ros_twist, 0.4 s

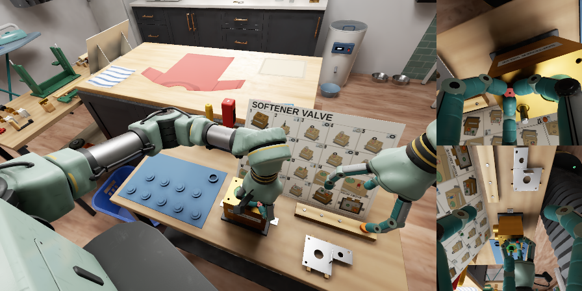R 519 -180 234, -8 26 -96, -96 23 14, 100, tips 0 -56 147, 51 29 147, -51 29 147. L 436 -1 110, 0 0 -100, -46 89 0, 10, tips 0 14 132, 11 -6 132, -11 -6 132. Base. Camera 178 -125 651, 49 49 -72, 64 -76 -8

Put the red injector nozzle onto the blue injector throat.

right_twist: {linear: {x: 0.087, y: -0.077, z: -0.180}, angular: {x: -0.28, y: -0.01, z: -0.54}}
right_gripper: {position: 0.070}
right_thumb: {thumb_x: 0.000, thumb_y: 0.000, thumb_z: 0.000}
right_index: {index_x: -0.024, index_y: -0.014, index_z: 0.000}
right_middle: {middle_x: 0.023, middle_y: -0.014, middle_z: 0.000}
left_twist: {linear: {x: 0.001, y: -0.001, z: 0.004}, angular: {x: 0.00, y: 0.00, z: 0.00}}
left_gripper: {position: 0.020}
left_thumb: {thumb_x: 0.000, thumb_y: 0.017, thumb_z: 0.003}
left_index: {index_x: 0.018, index_y: -0.009, index_z: 0.004}
left_middle: {middle_x: -0.018, middle_y: -0.009, middle_z: 0.004}
cmd_vel: {linear: {x: 0.000, y: 0.000}, angular: {z: 0.000}}
